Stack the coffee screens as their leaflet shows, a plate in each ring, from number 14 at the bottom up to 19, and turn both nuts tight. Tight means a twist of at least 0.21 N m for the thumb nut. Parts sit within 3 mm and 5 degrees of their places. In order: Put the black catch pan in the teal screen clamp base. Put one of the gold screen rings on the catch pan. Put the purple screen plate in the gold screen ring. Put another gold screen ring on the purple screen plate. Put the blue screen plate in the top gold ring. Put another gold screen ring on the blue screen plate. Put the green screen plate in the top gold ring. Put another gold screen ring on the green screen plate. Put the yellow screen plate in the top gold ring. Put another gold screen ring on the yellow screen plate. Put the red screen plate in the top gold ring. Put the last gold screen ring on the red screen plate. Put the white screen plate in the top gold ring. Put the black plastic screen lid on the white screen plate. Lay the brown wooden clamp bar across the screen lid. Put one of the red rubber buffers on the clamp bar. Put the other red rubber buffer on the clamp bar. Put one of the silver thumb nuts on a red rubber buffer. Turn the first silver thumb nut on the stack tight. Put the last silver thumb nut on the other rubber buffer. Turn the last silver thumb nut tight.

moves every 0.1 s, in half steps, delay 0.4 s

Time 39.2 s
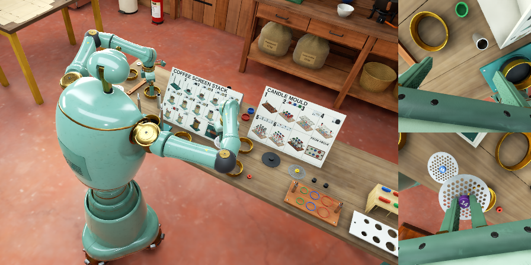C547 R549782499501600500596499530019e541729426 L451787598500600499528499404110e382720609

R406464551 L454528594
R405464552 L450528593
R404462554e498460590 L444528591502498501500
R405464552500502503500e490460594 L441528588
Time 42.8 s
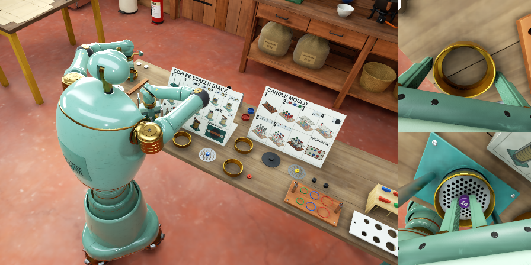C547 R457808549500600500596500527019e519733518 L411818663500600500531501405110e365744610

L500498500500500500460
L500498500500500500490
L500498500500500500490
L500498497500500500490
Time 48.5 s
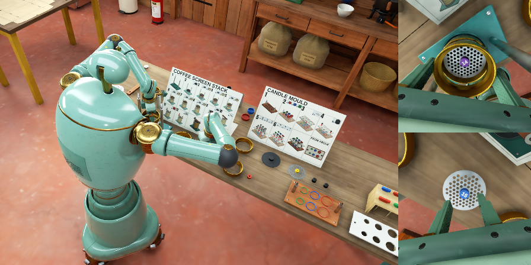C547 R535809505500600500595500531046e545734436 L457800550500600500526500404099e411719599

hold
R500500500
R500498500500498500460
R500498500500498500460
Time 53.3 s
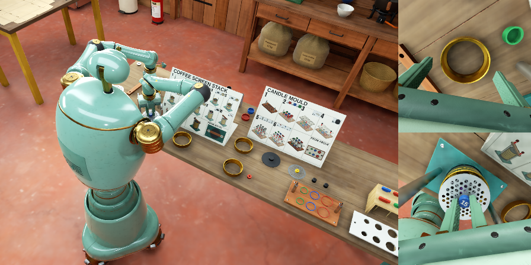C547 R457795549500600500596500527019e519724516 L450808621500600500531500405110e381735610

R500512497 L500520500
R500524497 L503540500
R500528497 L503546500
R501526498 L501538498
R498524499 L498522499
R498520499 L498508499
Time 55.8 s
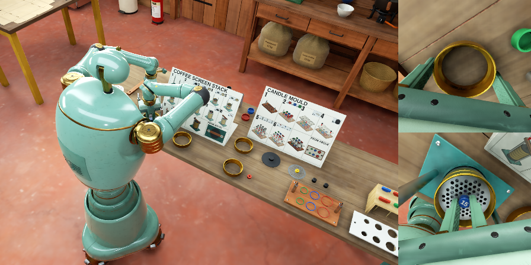C547 R457803549500600500596500527019e519729517 L451818621500600500531500405099e383741610

R498470499
R500442500 L500494497
R503414500 L499468494
R506398499 L499440489
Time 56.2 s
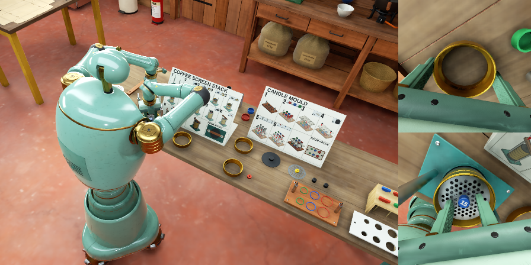C547 R457803549500600500596500527040e519729517 L451818622500600500531500405099e383741610

R514390498 L501414476
R527392498500500500540 L502400458
R542400498500502500540 L503400444
R561410497500502500540 L505408433
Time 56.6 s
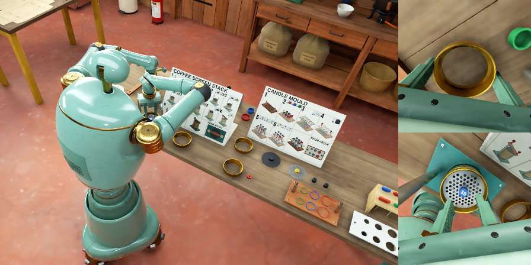C547 R458789549500600500596500527040e519722515 L451814621500600500531500405099e383740610

R582430493497502500532 L504414424499502502500
R596452489497504500500 L505418417
R606478485500504500500 L507422411
R609498479501504498500 L506428408499502502500
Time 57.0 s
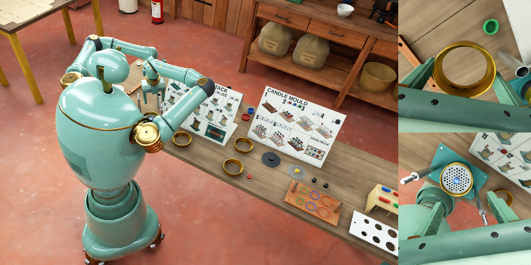C547 R465767549500600501597500526080e522708508 L451794612500600500531500405099e380728610

R609514474 L506432405e524434476
R606526472498504499500 L506434405
R603534467498504499500 L506436403499502502500
R601538463498504499500 L507438401
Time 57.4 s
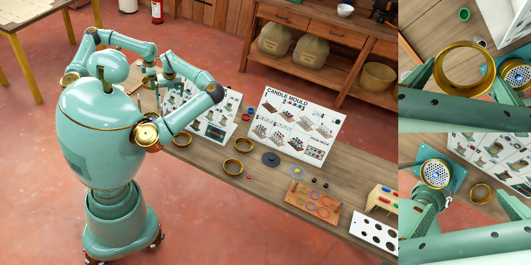C547 R485759547499600500597501524110e531703493 L453777594500600501530500405099e382716608

R596538459500504497500 L507448398498502499500
R596540456 L506462395498502499500
R594540452500502497500 L506498408
R593540446498504499500 L504538427499502502500
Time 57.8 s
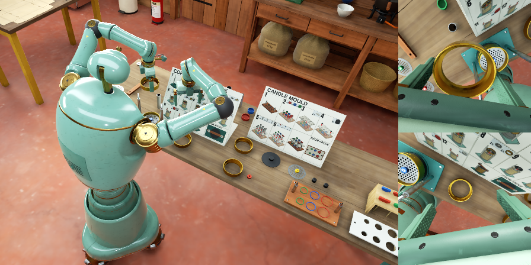C547 R505763542499600500598501522110e539708478 L454764577500600501528501404099e388702602

R590540444 L503578454
R588540440500504500500 L502602478
R585538437 L499612492
R581538434500504497500e496520438 L498608496
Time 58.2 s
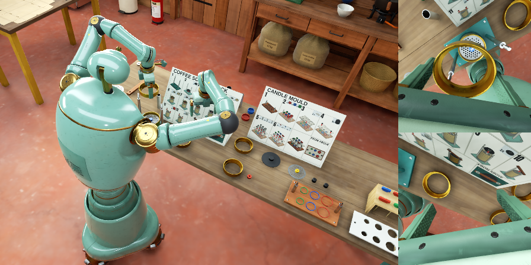C547 R528772531500600500598500519110e544714463 L456759555500600501527501404099e396693594

R579538430500504497500 L500594497498500499500
R575536431498504499500 L500572497
R561532439 L498540499
R546524452498502499500
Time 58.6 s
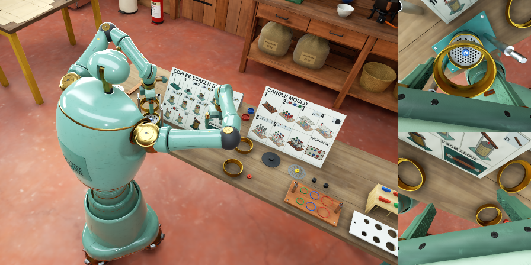C547 R547781519499600500599501517110e545721448 L457780550499600501527501404099e406702595

R524512473
hold
hold
hold
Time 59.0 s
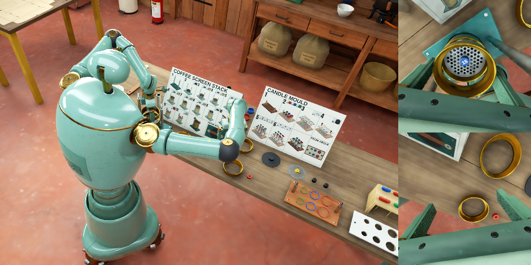C547 R562789505499600500599501515110e544725437 L457793550499600500527500404099e410712598

R498498499 L500516500
L501532498
L501532498
L498522499
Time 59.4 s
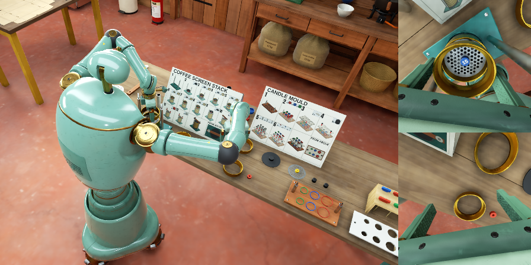C547 R564790503500600500599500514110e544727434 L457793550500600500527500404099e410712598

L498512499
L498504499
hold
hold
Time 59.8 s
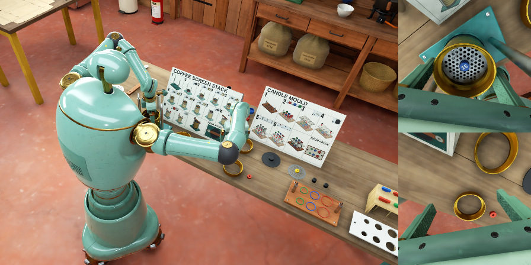C547 R564790503500600500599500514110e544727434 L457799550499600500527500404099e412715598

L500504500498500499514
hold
hold
hold
R511504499 L498482499
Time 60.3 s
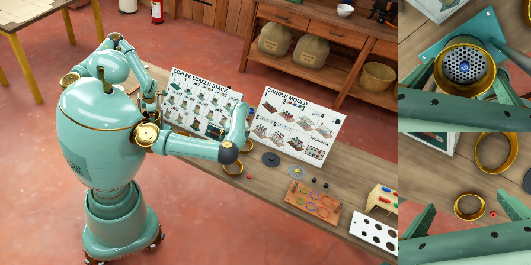C547 R564790503500600500599500514110e544727434 L457800550499600500527501404099e412716598

R531518499 L497454500
R552532505 L497424508e474454497
R568544518 L495404516e460446499
R568550536 L488410541502500501460
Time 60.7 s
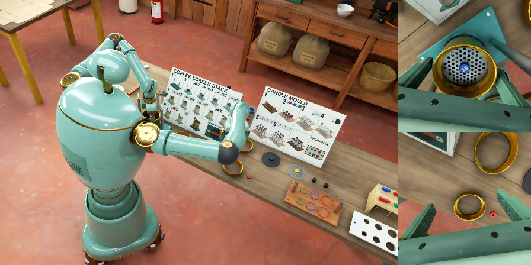C547 R564790503500600500599500514110e544727434 L457800550500600500527500404110e412717598

R556550555 L478438569502500501460
R540546562 L468472592500498500460
R521536557 L459506600500498500476
R507522539 L453528601
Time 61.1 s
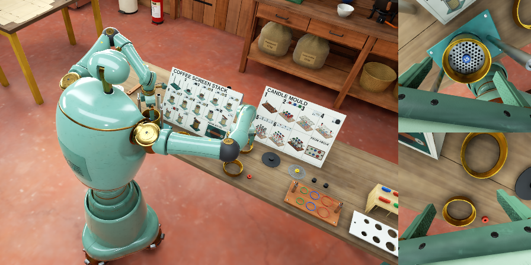C547 R574796505500600499599500514110e545728440 L456786552500600500527500404110e406708598

R502508517 L450536596502498501500
L446540595
L441540591
L438540588
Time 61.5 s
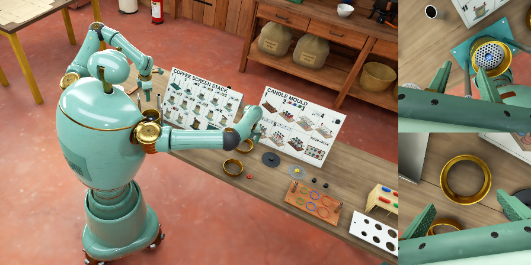C547 R583806517499600499599501514110e547732457 L450779569501600500528499404046e389707604

L432540586502498501500
L427540583
L424538577
L422538573502498501500
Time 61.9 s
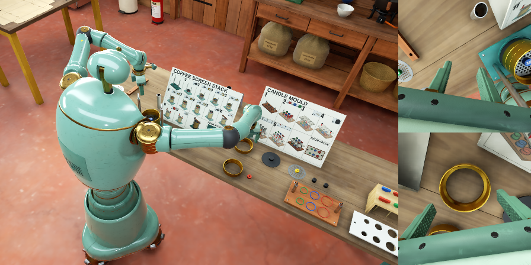C547 R584807519500600500599500514110e547732459 L439787589501600499528499404046e371717608

L417540570
R500500500 L414540567
L410538562502498501500
L418534552
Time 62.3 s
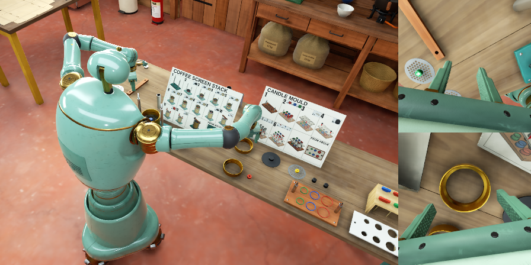C547 R583807519500600500599500514110e547732459 L423796606500600499529499404046e353726607

L431528539
L453518527
L481508511
L496500502
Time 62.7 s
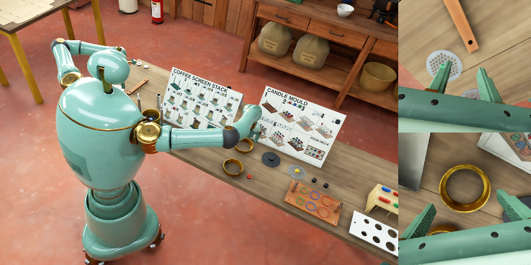C547 R584807519500600500599500514110e547732460 L405804620500600499530499405046e338733601

hold
hold
L500520500
L500540500
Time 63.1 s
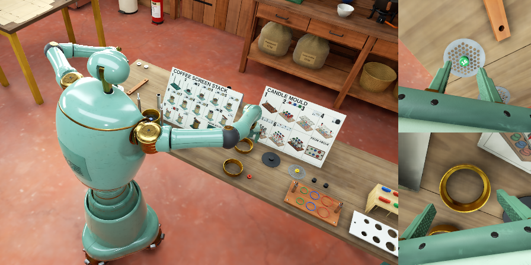C547 R583807519500600500599500514110e547732460 L394809626500600499531499405046e331735597

L500544500
L500536500
L500522497
L500510497
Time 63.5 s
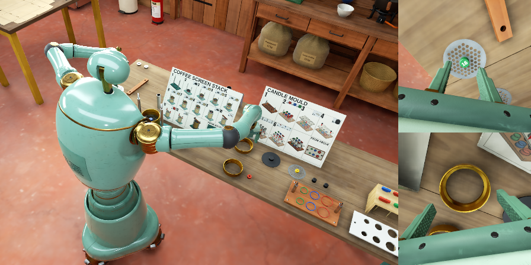C547 R584807519500600500599500514110e547732460 L394810626500600500531500405046e332735598

hold
hold
L498498499500500500460
L498498499500500500460
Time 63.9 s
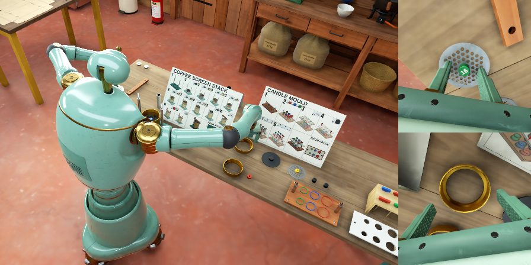C547 R584807519500600500599500514110e547732460 L394818626500600500531500405046e333737599

L500500500500500500462
L500500500
hold
hold
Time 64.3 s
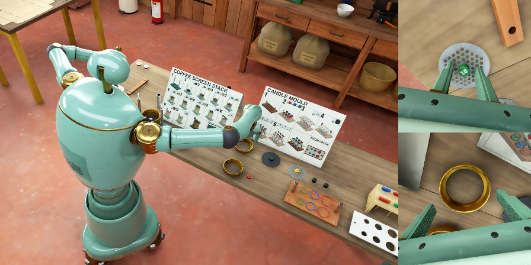C547 R584807519500600500599500514110e547732460 L394818626500600500531500405023e333738599

L501470496
L507438488
L521414473e491474495
L532408459e502470501
L541410448e511472506
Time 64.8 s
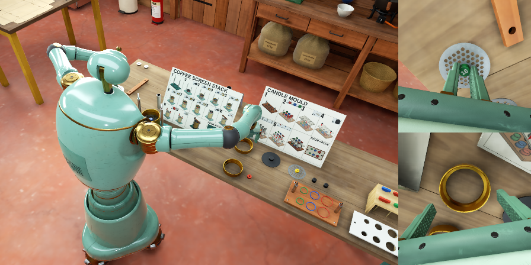C547 R584807519500600500599500514110e547732460 L394818626500600500531500405019e333738599

L548416439e521470512
L552424431500502500500e533464516
L555428427
L560432425
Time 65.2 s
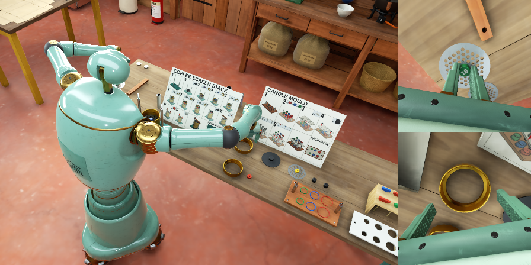C547 R584807519500600500599500514110e547732460 L400800620500600500531500405019e332733598

L561436423
L562440422
L562444419497502500500
L563444417
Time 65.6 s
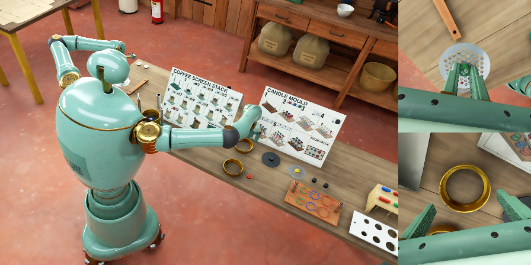C547 R584807519500600500599500514110e547732460 L409786608500600501530501405019e338726601

L563444417498502499500
L562444419
L562444419
L563446420498502499500
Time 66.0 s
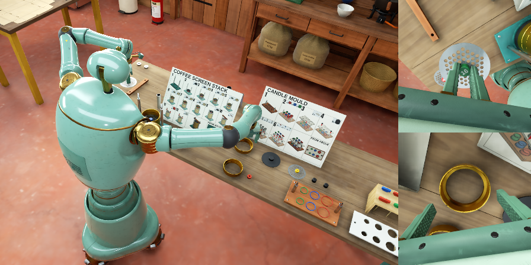C547 R584807519500600500599500514110e547732460 L424772590499600501529501404019e352715604

L564448418
L566456417
L563470417
L557508425498502499500
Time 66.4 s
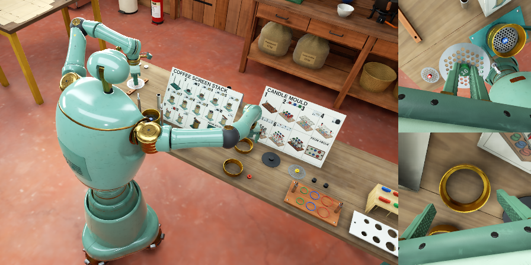C547 R584807519500600500599500514110e547732460 L436762575500600501528501404019e370702603

L544548441
L527582465
L511602483
L503612492
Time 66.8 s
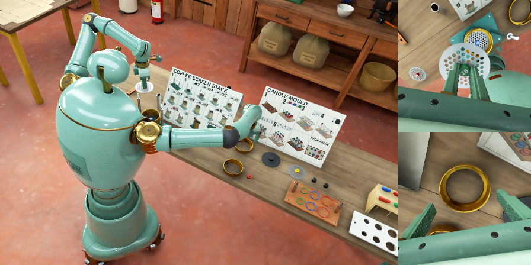C547 R584807519500600500599500514110e547732460 L452753557500600501528501404019e389691595

L501610496
L498592496
L498570496
L498540499498502499500
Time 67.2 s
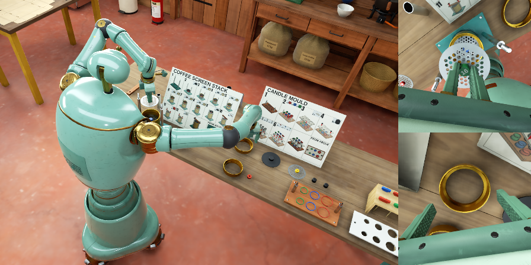C547 R584807519500600500599500514110e547732460 L457771551499600501527501404019e402696594

L498512499
hold
hold
R501518506 L501512498
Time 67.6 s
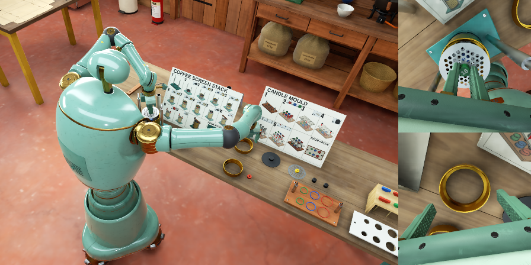C547 R584807519500600500599500514110e547732460 L457790550499600500527501404019e409708597

R501538511 L501524498
R500544510 L500528500
R500538503 L500526500
R498524499 L498522499
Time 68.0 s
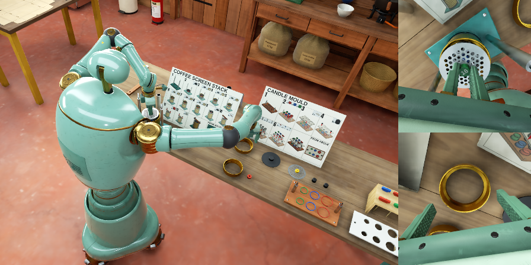C547 R584807519500600500599500514110e547732460 L457790550500600500526500404019e409709597

R498510499 L498520499
R500502500 L498512499
L498504499
hold
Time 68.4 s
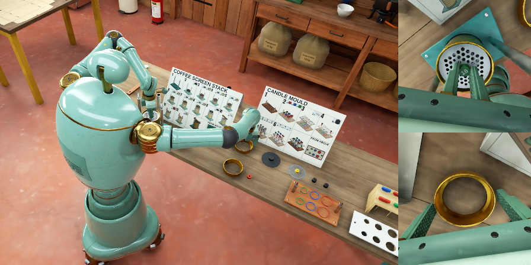C547 R584816521500600499599500514110e547737463 L457796550500600500527500404019e411713598

R500500500500500500460
R500500500500500500460
R498498499500500500460
R498498499500500500490
R500498500500500500490
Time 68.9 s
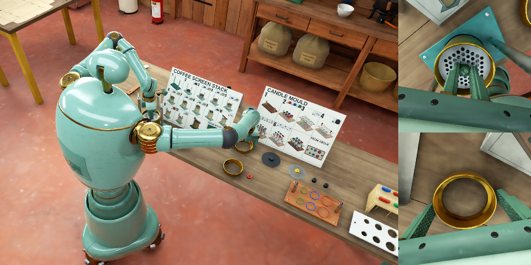C547 R584817521500600500599500514110e547737464 L457798550500600500527500404019e411715598

R500498500500500500490
hold
hold
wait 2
L498502499
